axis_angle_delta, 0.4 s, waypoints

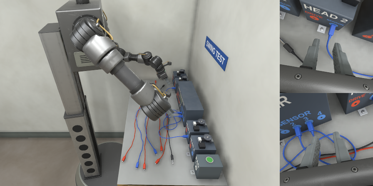R 474 -173 870, 63 -25 -74, -37 -93 0, 26. L 570 193 872, 50 -5 -86, -10 -99 0, 26. Base. Camera 146 -963 1590, 13 82 -56, 98 -18 -3

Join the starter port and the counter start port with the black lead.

right position: -3.2 -9.2 -0.4; rotation: -0.05 -0.07 -1.00 26.7
left position: -1.4 1.8 -0.3; rotation: 0.00 0.01 1.00 17.6
base: 0.0 0.0 0.0
